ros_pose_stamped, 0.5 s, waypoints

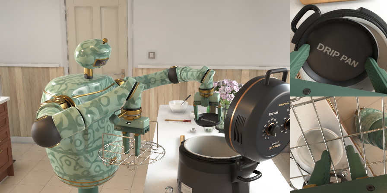R 381 -265 358, 0 -1 -100, -100 -1 0, 28. L 505 267 344, 5 18 -98, 100 0 6, 96. Base. Camera 862 -1181 792, -42 88 -23, 90 43 0
right_pose: {position: {x: 0.3806, y: -0.2647, z: 0.3578}, orientation: {x: 0.711, y: -0.703, z: 0.004, w: 0.002}}
right_gripper: {position: 0.0280}
left_pose: {position: {x: 0.5054, y: 0.2667, z: 0.3444}, orientation: {x: -0.702, y: -0.706, z: -0.084, w: 0.045}}
left_gripper: {position: 0.0964}
base: {forward: 0.0000, left: 0.0000, turn_left: 0.000}

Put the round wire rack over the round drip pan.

right_pose: {position: {x: 0.3805, y: -0.2647, z: 0.3577}, orientation: {x: 0.711, y: -0.703, z: 0.003, w: 0.002}}
right_gripper: {position: 0.0000}
left_pose: {position: {x: 0.5423, y: 0.2427, z: 0.3407}, orientation: {x: -0.705, y: -0.710, z: -0.004, w: -0.004}}
left_gripper: {position: 0.1000}
base: {forward: 0.0003, left: -0.0006, turn_left: -0.001}
